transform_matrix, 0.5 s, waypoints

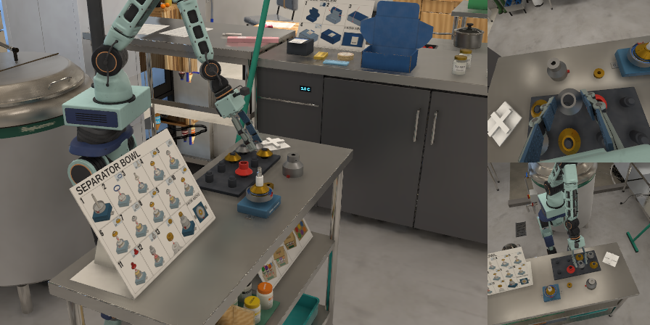R 548 -31 112, 54 -4 -84, -6 -100 1, 58. Base. Camera 965 -1818 864, -22 88 -41, 97 24 0
matrix: 0.841 -0.060 0.538 0.548 -0.044 -0.998 -0.042 -0.031 0.539 0.012 -0.842 0.112; gripper: 0.058
base: 0.000 0.000 0.000

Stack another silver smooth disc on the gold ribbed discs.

matrix: 0.791 -0.346 0.504 0.598 -0.288 -0.938 -0.193 -0.203 0.539 0.007 -0.842 0.164; gripper: 0.050
